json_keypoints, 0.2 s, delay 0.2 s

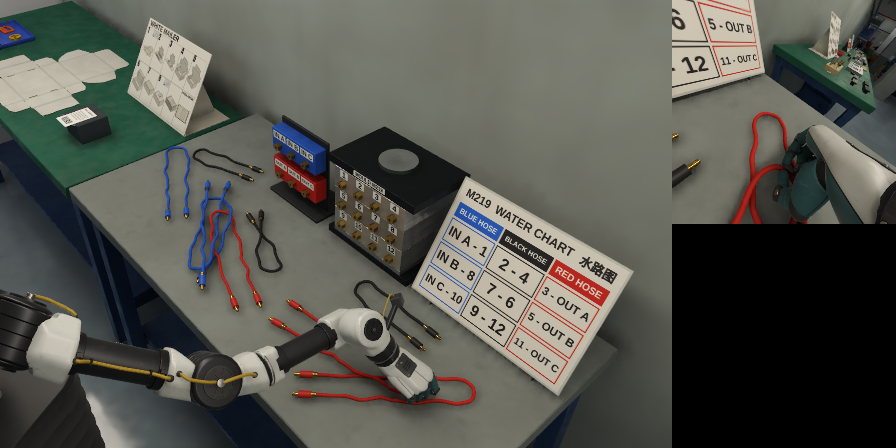R 427 -748 864, 24 -5 -97, -23 -97 -1, 0, tips 17 35 106, 19 57 106, 7 43 67, -10 41 59, -22 41 53. Base. Camera -425 -873 2010, 73 27 -64, 35 -94 1
{"arm": {"points": [398.2, -741.9, 980.8, 428.8, -737.9, 864.4, 424.3, -757.5, 864.3], "thumb": [17.3, 35.1, 105.5], "index": [18.8, 57.2, 106.4], "middle": [6.6, 43.4, 67.4], "ring": [-10.0, 41.4, 58.7], "little": [-21.9, 41.2, 52.6]}, "base": [0.0, 0.0, 0.000]}

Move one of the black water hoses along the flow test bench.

{"arm": {"points": [398.2, -742.0, 980.9, 431.7, -725.8, 864.5, 421.5, -769.8, 864.3], "thumb": [16.3, 18.1, 106.5], "index": [16.5, 74.6, 107.5], "middle": [6.6, 43.2, 73.4], "ring": [-10.0, 40.5, 64.8], "little": [-21.4, 38.9, 59.5]}, "base": [0.1, -0.1, 0.000]}
